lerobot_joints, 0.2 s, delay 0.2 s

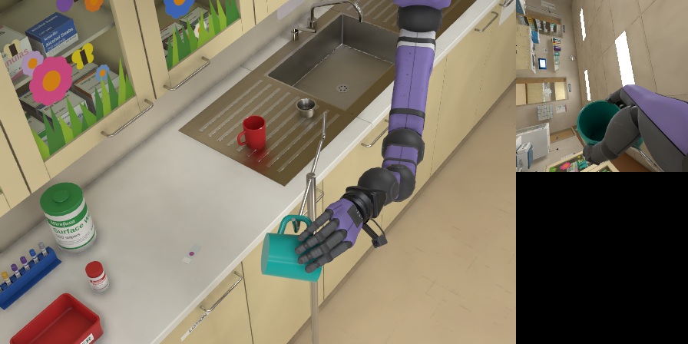R joints -116 64 62 24 -21 -59, -245 815 722, 38 89 -25, -59 44 68, 71, tips 15 3 123, 22 93 122, 4 86 124, -12 85 120, -28 87 105. Torso joints 529. Base. Camera -720 1414 1703, 49 -52 -70, -77 -63 -7
{"j1.pos": -115.8, "j2.pos": 63.7, "j3.pos": 62.3, "j4.pos": 24.3, "j5.pos": -20.9, "j6.pos": -59.3, "grip.pos": 77, "thumb_x.pos": 15.3, "thumb_y.pos": 2.9, "thumb_z.pos": 122.9, "index_x.pos": 21.8, "index_y.pos": 93.1, "index_z.pos": 122.0, "middle_x.pos": 4.1, "middle_y.pos": 85.6, "middle_z.pos": 123.6, "ring_x.pos": -12.1, "ring_y.pos": 84.8, "ring_z.pos": 119.6, "little_x.pos": -27.9, "little_y.pos": 86.5, "little_z.pos": 105.1, "t1.pos": 528.9, "forward.pos": 0.0, "left.pos": 0.0, "turn_left.pos": 0.0}

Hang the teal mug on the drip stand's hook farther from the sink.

{"j1.pos": -118.2, "j2.pos": 66.9, "j3.pos": 61.4, "j4.pos": 34.5, "j5.pos": -31.0, "j6.pos": -77.6, "grip.pos": 60, "thumb_x.pos": 14.4, "thumb_y.pos": 41.8, "thumb_z.pos": 114.9, "index_x.pos": 21.4, "index_y.pos": 80.9, "index_z.pos": 124.1, "middle_x.pos": 4.2, "middle_y.pos": 72.4, "middle_z.pos": 122.0, "ring_x.pos": -12.3, "ring_y.pos": 81.5, "ring_z.pos": 119.6, "little_x.pos": -27.9, "little_y.pos": 86.6, "little_z.pos": 105.4, "t1.pos": 529.0, "forward.pos": 0.0, "left.pos": 0.3, "turn_left.pos": 0.0}
